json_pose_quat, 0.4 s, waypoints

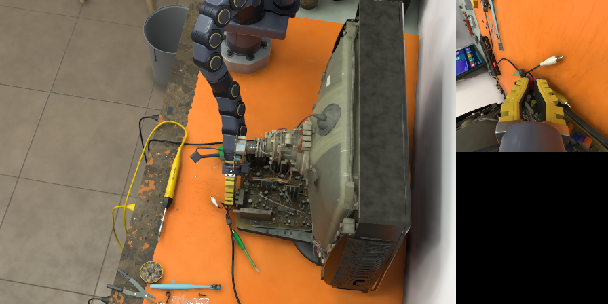R 503 50 40, 78 9 -62, -62 2 -78, 2. Camera 1390 167 1752, -51 -7 -86, -18 98 2
{"arm": {"position": [0.503, 0.050, 0.040], "rotation": [0.338, -0.643, 0.629, -0.275], "gripper": 0.002}}

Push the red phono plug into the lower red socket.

{"arm": {"position": [0.501, 0.059, 0.040], "rotation": [0.336, -0.643, 0.629, -0.278], "gripper": 0.000}}
